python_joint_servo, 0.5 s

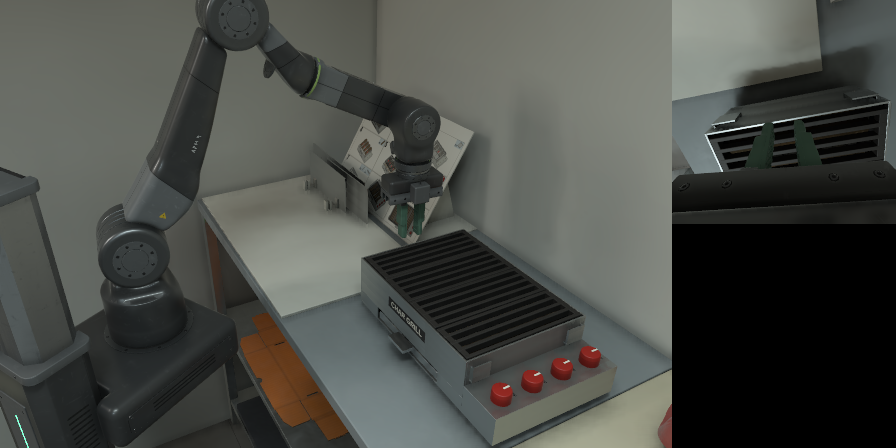R joints 35 37 79 0 64 92, 450 -353 1013, 0 -1 -100, 81 -59 0, 22. Torso joints 485. Base. Camera -492 -814 1603, 72 49 -48, 55 -83 -2
arm.servo_j([0.608, 0.643, 1.381, -0.008, 1.116, 1.598])
arm.gripper.move(0.022)
torso.move(0.485)
base.move(0.000, 0.000, 0.000)

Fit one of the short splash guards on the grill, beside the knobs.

arm.servo_j([0.341, 0.687, 1.319, -0.002, 1.135, 1.803])
